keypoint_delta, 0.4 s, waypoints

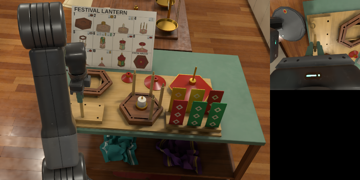R -168 888 828, 0 100 0, 4 0 100, 13. Base. Camera 1039, 4 71 71, 100 -6 0

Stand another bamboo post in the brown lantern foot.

R505463499500501514499501488 B500500500
